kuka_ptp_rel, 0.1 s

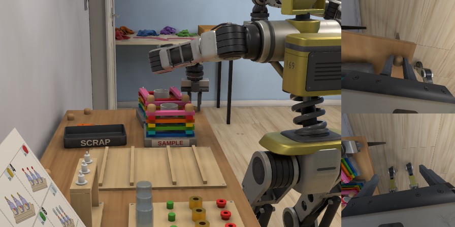R joints 104 20 -85 97 -76 98 -101, 402 -31 243, 0 0 -100, 0 -100 0, 110. L joints 69 34 -80 79 73 -85 31, 511 184 8, 0 0 -100, -24 -97 0, 26. Torso joints 370. Base. Camera -1221 733 509, 93 -24 -28, -25 -97 1

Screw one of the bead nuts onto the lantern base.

R: PTP_REL {A1 -0.01, A2 -0.02, A3 -0.01, A4 -0.05, A5 0.00, A6 0.01, A7 -0.03}
L: PTP_REL {A1 0.90, A2 0.28, A3 0.55, A4 0.74, A5 0.59, A6 -1.30, A7 0.27}
L: GRIP(0.0)
